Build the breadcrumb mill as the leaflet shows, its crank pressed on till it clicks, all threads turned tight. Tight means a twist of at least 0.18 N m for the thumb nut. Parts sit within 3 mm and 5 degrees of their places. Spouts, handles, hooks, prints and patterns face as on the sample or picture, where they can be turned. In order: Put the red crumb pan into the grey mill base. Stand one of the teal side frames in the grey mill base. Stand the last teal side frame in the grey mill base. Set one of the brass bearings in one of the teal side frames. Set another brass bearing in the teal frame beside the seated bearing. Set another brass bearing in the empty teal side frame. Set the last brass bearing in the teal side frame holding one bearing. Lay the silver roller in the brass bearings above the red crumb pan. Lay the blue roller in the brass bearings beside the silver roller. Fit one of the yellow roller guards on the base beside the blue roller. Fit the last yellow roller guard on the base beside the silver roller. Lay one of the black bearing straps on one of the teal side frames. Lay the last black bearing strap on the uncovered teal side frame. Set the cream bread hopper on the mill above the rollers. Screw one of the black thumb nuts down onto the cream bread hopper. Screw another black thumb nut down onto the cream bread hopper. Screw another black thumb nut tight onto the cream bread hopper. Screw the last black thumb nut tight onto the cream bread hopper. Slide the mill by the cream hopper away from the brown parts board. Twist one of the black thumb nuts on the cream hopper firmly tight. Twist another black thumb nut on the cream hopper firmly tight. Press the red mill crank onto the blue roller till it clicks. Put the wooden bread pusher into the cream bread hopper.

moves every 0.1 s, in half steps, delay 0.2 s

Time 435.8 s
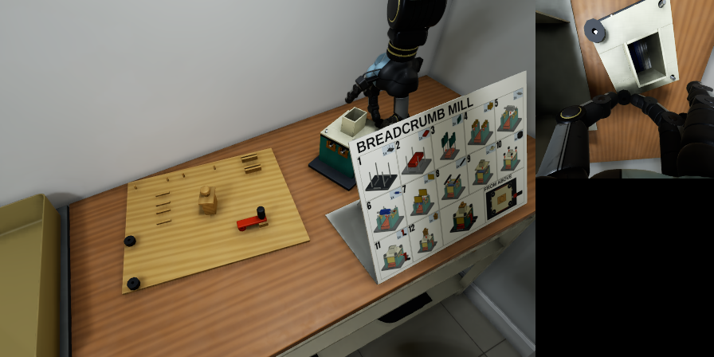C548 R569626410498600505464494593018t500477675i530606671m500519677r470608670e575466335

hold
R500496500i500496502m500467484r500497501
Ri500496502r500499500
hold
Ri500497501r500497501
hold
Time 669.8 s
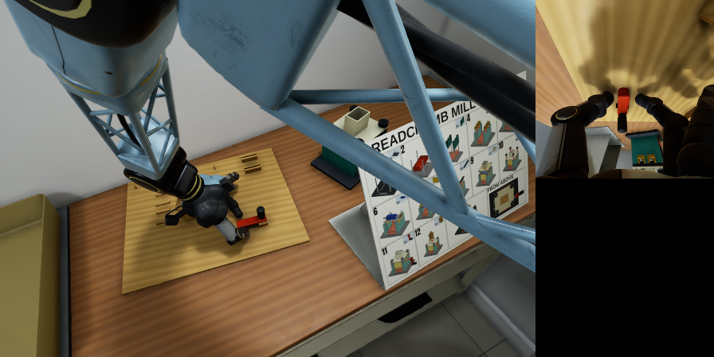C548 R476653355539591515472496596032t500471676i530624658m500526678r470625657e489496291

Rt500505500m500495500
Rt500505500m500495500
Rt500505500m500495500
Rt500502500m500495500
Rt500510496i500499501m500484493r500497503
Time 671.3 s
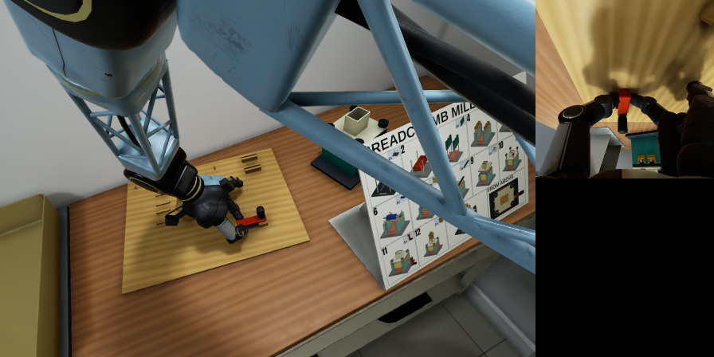C548 R476654355539591515472496596014t500480675i530606671m500517677r470606671e489497291

R502488501
R500474500i500494503r500496502
R501450498i500495502r500496502
R504428500499500502500
R510402507498500504500i500497501
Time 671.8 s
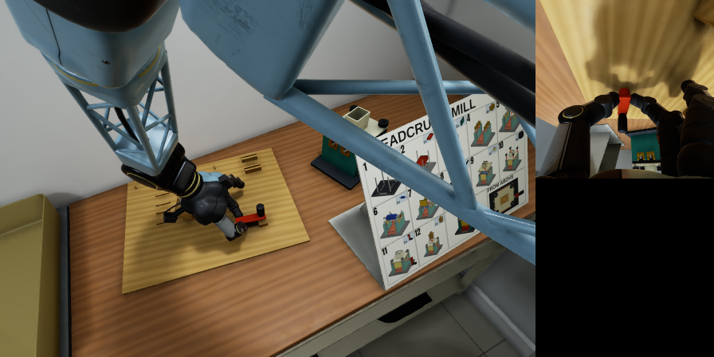C548 R475648355538591515472496596014t500480675i530598675m500517677r470597675e491492289

R520386515499498506500
R534386522497496512500e576408492
R546394529495494517500e588408504
R556418538494494519500
R558446541493494521500
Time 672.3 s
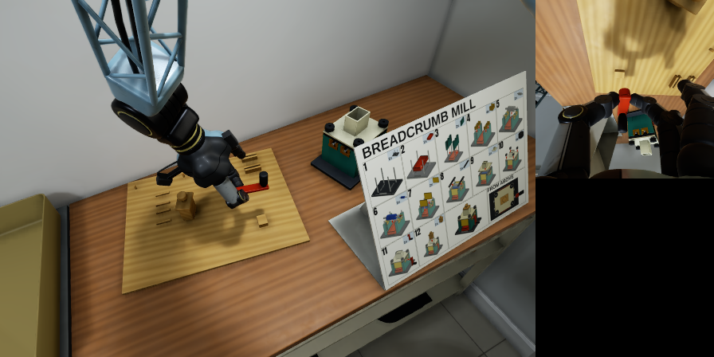C548 R481623358531594515470495595014t500480675i530595676m500517677r470595676e504474287

R558464541490494522500
R559468544492492523500
R568476545491492525500e583468539
R571484547489492526500e575476538
R572488549489492526500e573484543
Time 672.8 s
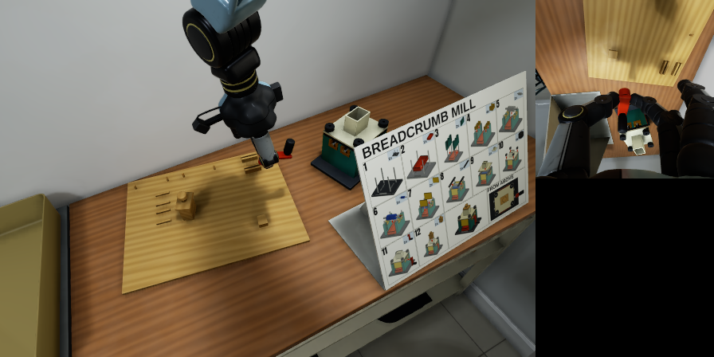C548 R496610369510599510464495593014t500480675i530595676m500517677r470595676e529457296

R573486552488492527500e573488548
R574486550488490527500e569494548
R574488550488490527500e561502549
R577488554487490529500e555512555
R583488559484490530500e546522560
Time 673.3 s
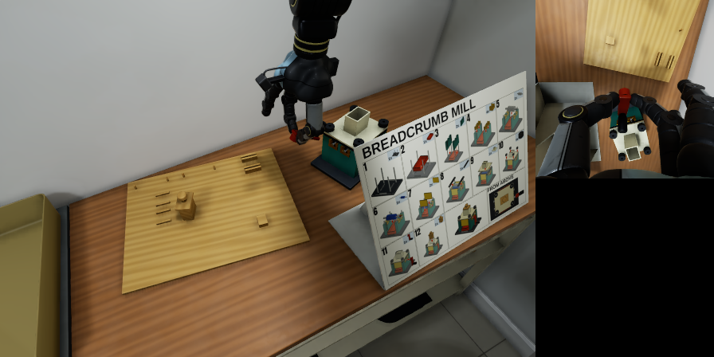C548 R517606383482598497457495590014t500480675i530595676m500517677r470595676e552453310

R588486563482490531500e534534567
R584488561483490529500e536542573
R580490557483490529500e551546577
R581490555483490529500e564552583
R587488560480490531500e572562589
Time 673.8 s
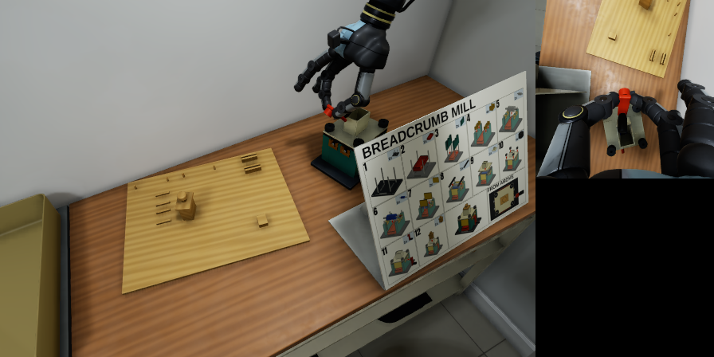C548 R536603397459590483451494587014t500480675i530595676m500517677r470595676e561459323

R588488563478490530500
R588490563478488530500
R587492560478488530500
R585494559476490529500
R577504554478492525500
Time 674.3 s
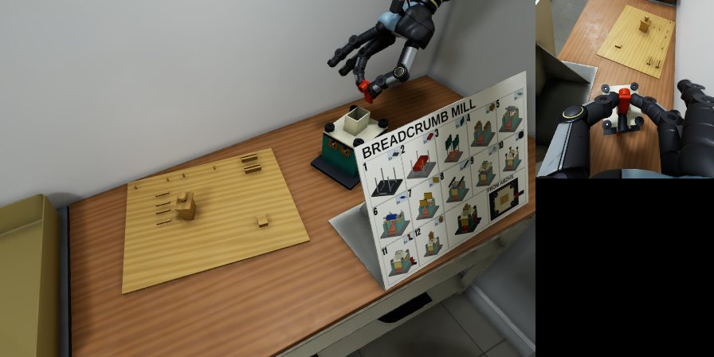C548 R559598413440571463443495582014t500480675i530595676m500517677r470595676e580477346

R569514548479492523500
R560522542481492522500e586622553
R552542536484494517500e591620540
R544558530485496513500e584620528
R528576521489496510500e561622525
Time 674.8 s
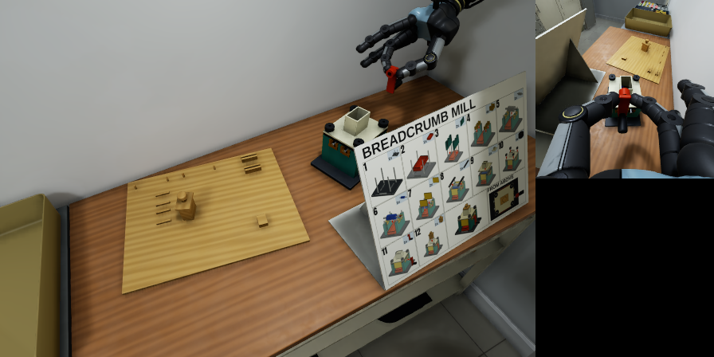C548 R578600426430548447438496578014t500480675i530595676m500517677r470595676e602506364

R515604511
R504616502
R495608498
R492584494
R488560488
